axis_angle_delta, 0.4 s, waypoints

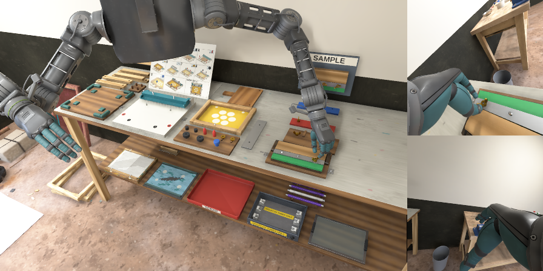R 630 -201 429, 9 51 -86, 84 43 34, 96, tips 15 -12 123, 21 106 124, 4 106 125, -13 107 122. L 430 569 75, 0 -1 -100, -98 -20 0, 8, tips 15 -30 125, 16 -62 126, 7 -43 74, -10 -40 66. Base. Camera 1230 104 869, -79 3 -62, 11 99 -9

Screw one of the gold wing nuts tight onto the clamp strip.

right position: 0.0 0.0 0.0
left position: 0.1 -0.1 0.1; rotation: 0.00 -0.01 1.00 37.0; gripper: 0.2; thumb: 0.0 -0.2 0.0; index: 0.0 0.3 0.0; middle: 0.0 0.0 0.0; ring: 0.0 0.0 0.0
base: 0.0 0.0 -0.1
